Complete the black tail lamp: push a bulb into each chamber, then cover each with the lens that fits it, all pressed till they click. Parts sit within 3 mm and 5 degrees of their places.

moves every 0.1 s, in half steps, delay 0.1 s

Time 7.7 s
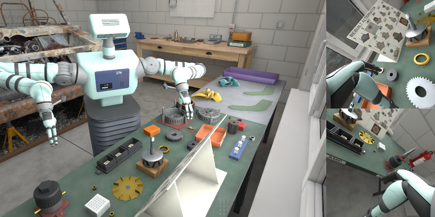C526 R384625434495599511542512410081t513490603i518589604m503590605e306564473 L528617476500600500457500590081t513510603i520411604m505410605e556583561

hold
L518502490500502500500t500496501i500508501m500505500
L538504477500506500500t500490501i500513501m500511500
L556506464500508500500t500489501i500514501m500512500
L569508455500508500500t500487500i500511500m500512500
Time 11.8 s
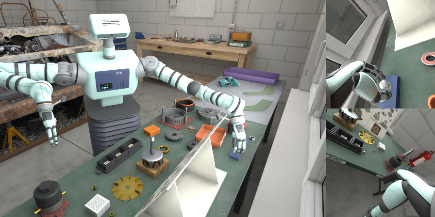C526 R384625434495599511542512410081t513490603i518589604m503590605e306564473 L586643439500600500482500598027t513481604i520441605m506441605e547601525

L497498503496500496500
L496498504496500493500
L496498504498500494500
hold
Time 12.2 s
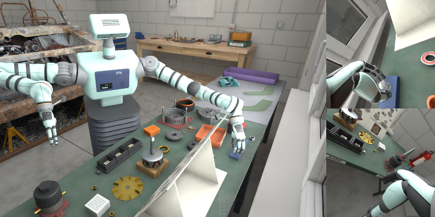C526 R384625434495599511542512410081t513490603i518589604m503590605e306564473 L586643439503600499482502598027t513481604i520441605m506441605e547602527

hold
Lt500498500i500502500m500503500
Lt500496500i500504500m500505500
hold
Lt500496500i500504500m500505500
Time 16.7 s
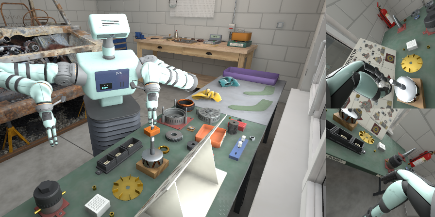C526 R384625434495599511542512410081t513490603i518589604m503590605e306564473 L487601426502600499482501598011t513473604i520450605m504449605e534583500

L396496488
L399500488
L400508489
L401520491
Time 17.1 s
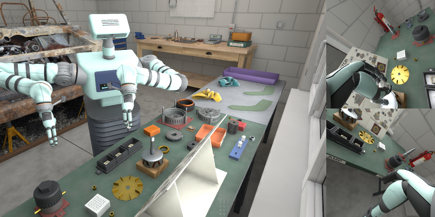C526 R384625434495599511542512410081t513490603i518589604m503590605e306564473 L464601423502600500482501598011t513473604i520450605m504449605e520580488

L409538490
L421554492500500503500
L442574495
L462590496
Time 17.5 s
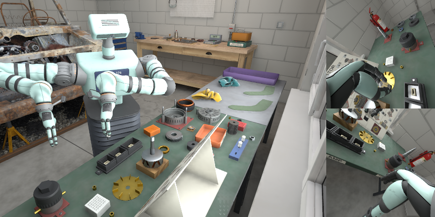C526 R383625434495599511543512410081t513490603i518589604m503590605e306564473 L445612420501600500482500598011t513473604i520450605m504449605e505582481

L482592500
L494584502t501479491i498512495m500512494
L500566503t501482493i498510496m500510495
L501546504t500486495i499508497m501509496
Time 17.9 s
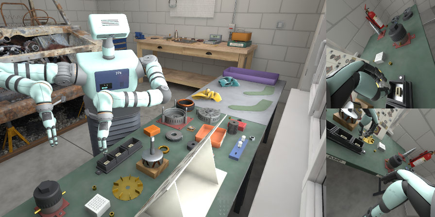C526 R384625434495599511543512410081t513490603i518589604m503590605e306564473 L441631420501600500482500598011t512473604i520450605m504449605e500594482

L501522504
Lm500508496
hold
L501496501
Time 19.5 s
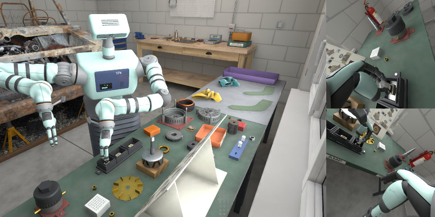C526 R384625434495599511543512410081t513490603i518589604m503590605e306564473 L442639419497600501479498598012t512474604i520451605m505449605e500599484

L503508503
L501504501
hold
hold
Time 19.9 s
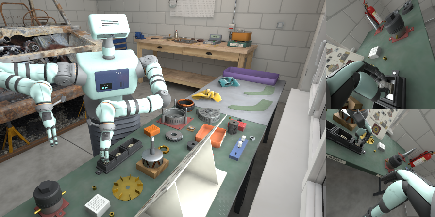C526 R384625434495599511542512410081t513490603i518589604m503590605e306564473 L442641419497600501479498598012t512474604i520451605m505449605e500600484

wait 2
L503498503
hold
L503498503t502484495i498509497m500509496
Lt503481493i498510496m500510495
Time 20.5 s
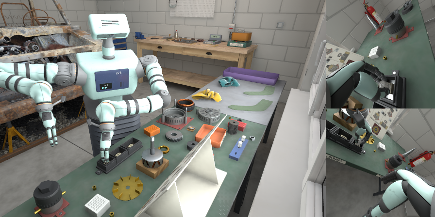C526 R384625434495599511543512410081t513490603i518589604m503590605e306564473 L442641419497600501479498598012t512474604i520451605m505449605e500600484

Lt503479492i497511496m500511495
Lt503478492
L503500503t504469485i497516493m499516492
L503508503t505467484i497517492m498517491
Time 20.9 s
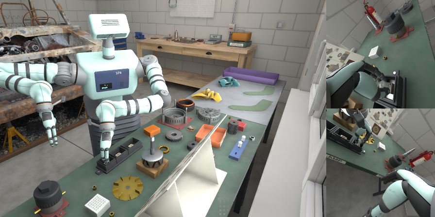C526 R384625434495599511543512410081t513490603i518589604m503590605e306564473 L442641419497600501479498598012t513474604i519451605m506449605e500600485

L501514501t505467483i497517492
L503518503
L503524503
L503530503t504466483i495514494m495517492
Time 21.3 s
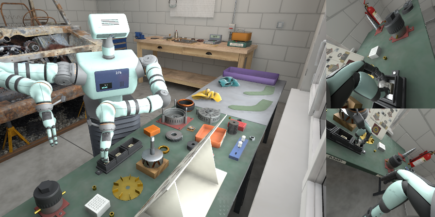C526 R383625435495599511543512410081t513490603i518589604m503590605e306563473 L442642419497600501479499598010t513474604i523453604m509448605e500601485

L501532501
hold
L504528502
hold
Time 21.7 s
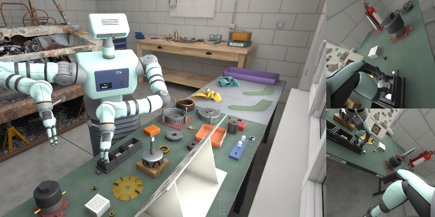C526 R383625435495599511543512410081t513490603i518589604m503590605e306563472 L441643419497600500479499598010t511473603i522453604m509448605e500601485

hold
L505518503
L505508503
L504498502
L504490502
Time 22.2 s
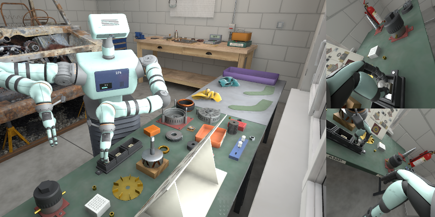C526 R383625434495599511542512410081t513490603i518589604m503590605e306563472 L441642419497600501479498598010t511473604i522453604m509448605e500601485

hold
hold
hold
L504492502
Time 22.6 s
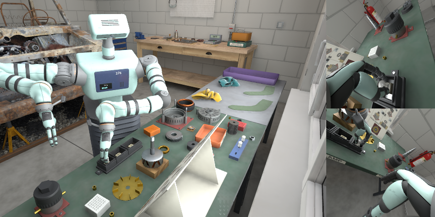C526 R384625434495599511543512410081t513490603i518589604m503590605e306564473 L441642419497600501479498598010t512473604i522453605m509448605e500601485

Lt504474488i496511495m496514493
Lt501491497i498504498m498505498
Lt500501500i500499500m501500500
Lt500501500i500499500m501499500
Lt500501500i500498500m501498500
Lt500501500i500498500m501497500
Lt500503500i500494500m500495500
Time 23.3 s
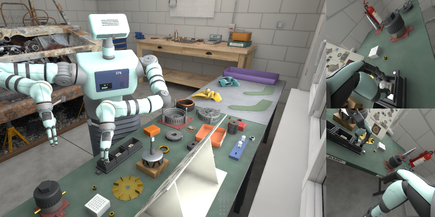C526 R384625434495599511543512410081t513490603i518589604m503590605e306564473 L442641419497600501479498598016t512476604i522450605m508446605e500601485

Li499494500m498497500
Lt501502500i498495500m497499500
Lt501500500i499498500
Li499498501
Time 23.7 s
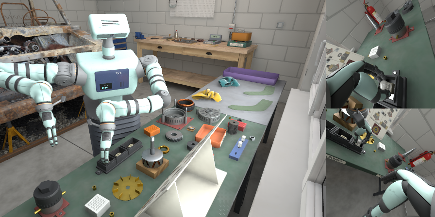C526 R384625434495599511543512410081t513490603i518589604m503590605e306564473 L442641419497600501479498598022t512479604i521445605m507443605e500601485

Lm498500500
Li499498501
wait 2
L503474503t500505500i500492500m499492500
L503446503t500506500i500491499m500490500
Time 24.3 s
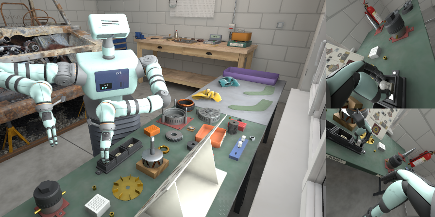C526 R384625434495599511542512410081t513490603i518589604m503590605e306564473 L442639419497600501479498598024t513479604i520442606m505443605e500600484

L500420503i500495499m500493500
L500402503m501498500
L503394503i500501500m501501500
L511394506
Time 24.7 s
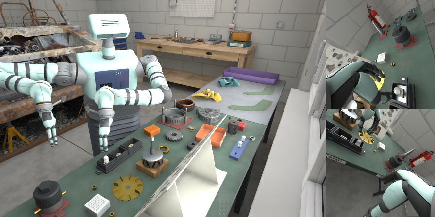C526 R384625434495599511543512410081t513490603i518589604m503590605e306564473 L442623419497600501479498598035t512484604i520436605m505436605e501593482

L539408511
L566426517
L588448521500502500500
L601466523
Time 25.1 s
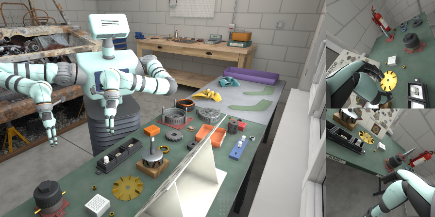C526 R384625434495599511543512410081t513490603i518589604m503590605e306564473 L452604421497600501480499598034t512484604i519437605m505437605e507582482

L605482525
L605492525500500497500
L605498525
L606498524
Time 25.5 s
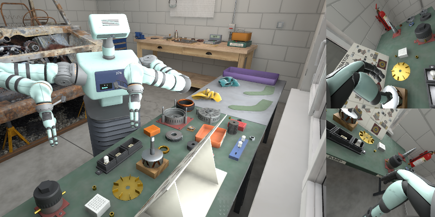C526 R384625434495599511542512410081t513490603i518589604m503590605e306564473 L478601427498600500480499598034t512484604i519437605m505437605e529583495

L606498524
L605498525
L605498525
L605498525e540518558
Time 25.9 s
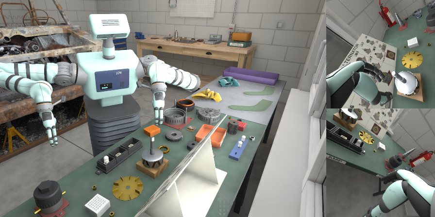C526 R384625434495599511543512410081t513490603i518589604m503590605e306564473 L498601431498600501480499598034t512484604i519437605m505437605e539584505

L605498525
L603498523
L603498523500502497500
L605498525
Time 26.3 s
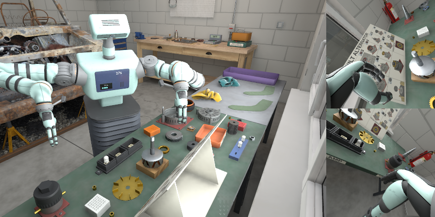C526 R384625434495599511543512410081t513490603i518589604m503590605e305564473 L521601436498600501481499598034t512484604i519437605m505437605e547587518

L603498523
L603498523
L603498523e509508532
L603496523499500499500
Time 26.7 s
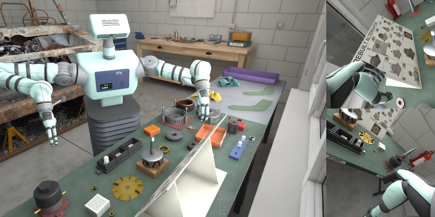C526 R384625434495599511543512410081t513490603i518589604m503590605e305564473 L545602441499600501482499598034t512484604i519437605m505437605e552587529

L603498523
L605498525
L602502525
L601510523
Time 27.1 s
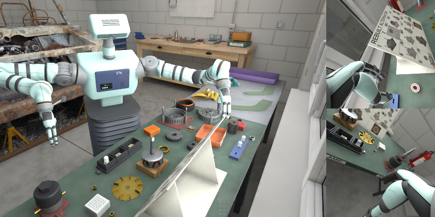C526 R384625434495599511543512410081t513490603i518589604m503590605e306564473 L568602445499600500482499598034t512484604i519437605m505437605e554587534

L596524522500500497500
L591540521
L574562517
L554580513
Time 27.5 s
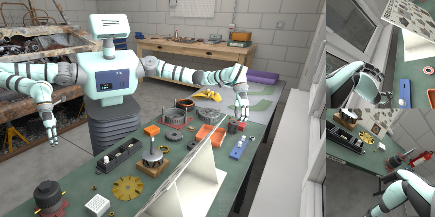C526 R384625434495599511542512410081t513490603i518589604m503590605e306564473 L590611450499600500482499598034t512484604i519437605m505437605e553589533

L534588508
L514584504
L503568503
L499548501499500499500
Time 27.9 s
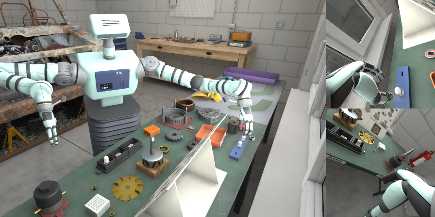C526 R384625434495599511542512410081t513490603i518589604m503590605e306564473 L596628451499600500482499598034t512484604i519437605m505437605e551595532

L499524501
hold
L497496503
hold
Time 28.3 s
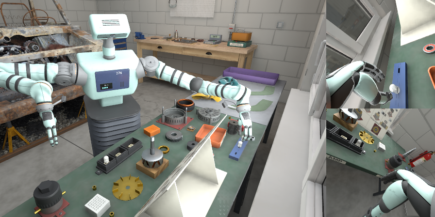C526 R384625434495599511542512410081t513490603i518589604m503590605e306564473 L596633451500600500482500598034t512484604i519437605m505437605e551598533

hold
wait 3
L496494501
hold
hold
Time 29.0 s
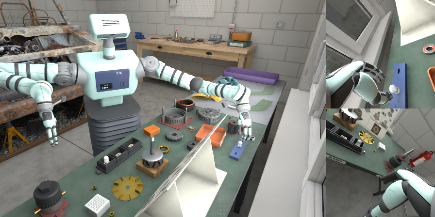C526 R384625434495599511542512410081t513490603i518589604m503590605e306564473 L595633451500600500482500598034t512484604i519437605m505437605e551598533

hold
L497512503t500499500i500501500m500501500
L497528503t501491499i500504500m500504499
L497534503t500499500i501501500m500502500
L497534503t501494500i500502500m500503500
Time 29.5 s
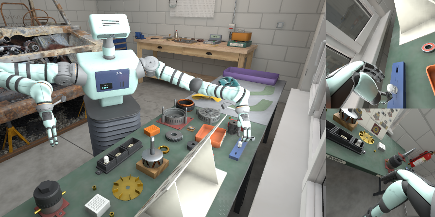C526 R384625434495599511542512410081t513490603i518589604m503590605e306564473 L595636451500600500482500598032t513483604i519438605m505438605e550599533

L497526503t501482495i499509498m500509497
L499516501t500498500i500501500m500501500
L500508503t501489497i500507499m500506498
Lt499510502i501496501m500496502
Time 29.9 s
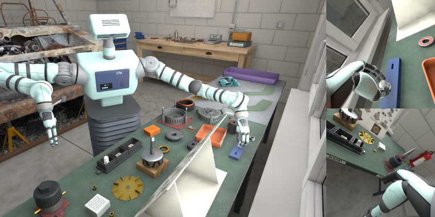C526 R384625434495599511542512410081t513490603i518589604m503590605e306564473 L595643451500600500482500598015t513472602i519444604m506444604e549602533

hold
Lt499511502
Lt500504501
Lt500495500i500504500m500505500
